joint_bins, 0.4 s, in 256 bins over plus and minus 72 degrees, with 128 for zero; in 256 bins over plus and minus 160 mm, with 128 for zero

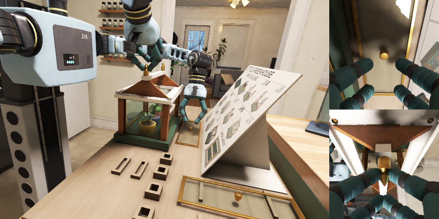R joints 105 59 -86 110 -51 71 51, 429 -97 269, -3 64 -76, -100 -1 2, 4, tips 19 -10 129, 19 11 130, -19 3 130, -19 -6 130. L joints 90 18 -98 65 -76 72 45, 568 31 67, 0 -26 -97, 100 -1 0, 25, tips 19 21 131, 19 -21 131, -19 -20 131, -19 20 131. Torso joints 652. Base. Camera 591 -596 295, -19 93 -30, 97 22 7

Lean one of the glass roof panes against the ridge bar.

127 128 128 128 128 127 128 0 128 121 132 128 139 136 128 139 137 128 118 136 125 126 127 126 127 126 127 57 128 128 128 128 128 128 128 128 128 128 128 128 128 128 128 128
